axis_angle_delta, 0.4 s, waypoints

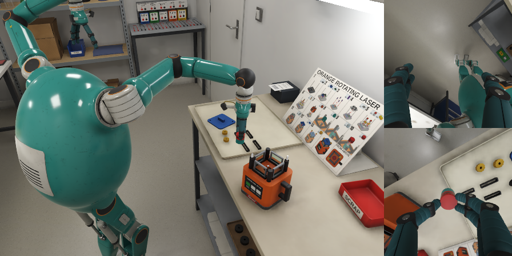R 370 -483 129, 1 1 -100, 90 44 1, 26, tips 0 -22 145, 12 22 146, -12 20 146. L 300 300 391, 0 0 -100, 0 -100 0, 126, tips 0 75 145, 12 -74 147, -12 -74 147. Base. Camera -486 -869 772, 67 49 -55, 57 -82 -3

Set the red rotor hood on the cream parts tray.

right position: 2.7 3.6 -6.0; rotation: 0.47 -0.83 0.29 0.2; gripper: 1.1; thumb: 0.0 1.0 -0.4; index: 0.0 -0.9 -0.3; middle: 0.0 -0.7 -0.2
base: 0.0 0.0 0.0
